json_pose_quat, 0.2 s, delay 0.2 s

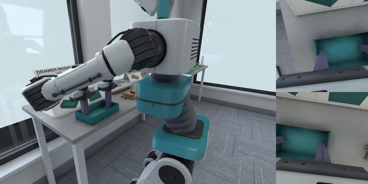R 431 -74 24, 0 3 -100, -6 -100 -3, 0. L 444 105 25, 0 -3 -100, -6 -100 3, 0. Base. Camera -146 607 415, 44 -84 -32, -88 -47 0
{"right": {"position": [0.431, -0.074, 0.024], "rotation": [0.015, -0.999, 0.032, 0.000], "gripper": 0.000}, "left": {"position": [0.444, 0.105, 0.025], "rotation": [0.015, 0.999, -0.032, -0.001], "gripper": 0.000}, "base": [0.000, 0.000, 0.000]}

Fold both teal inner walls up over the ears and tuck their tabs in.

{"right": {"position": [0.424, -0.083, 0.091], "rotation": [0.067, -0.997, 0.031, -0.019], "gripper": 0.005}, "left": {"position": [0.437, 0.115, 0.091], "rotation": [0.070, 0.997, -0.033, 0.012]}}
